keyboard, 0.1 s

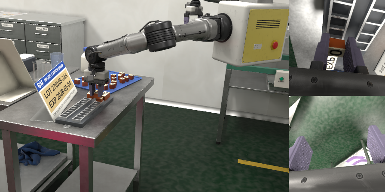R 319 272 2098, 0 100 0, 86 0 51, 94. L -184 494 1352, 0 100 1, -96 0 28, 26. Base. Camera 572, 2 35 94, 100 -5 0

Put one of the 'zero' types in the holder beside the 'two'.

L> x4
